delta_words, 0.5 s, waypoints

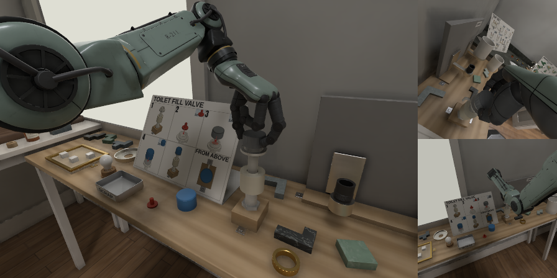R 96 177 441, 0 100 0, 79 0 -62, 43, tips 19 25 148, 31 88 149, 7 87 149, -13 49 76. Base. Camera 416, -1 38 92, 100 4 0

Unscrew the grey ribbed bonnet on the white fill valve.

R right 1 up 1 ccw 34 close 15t501518497i499490499m500491498r500501494 B500500500
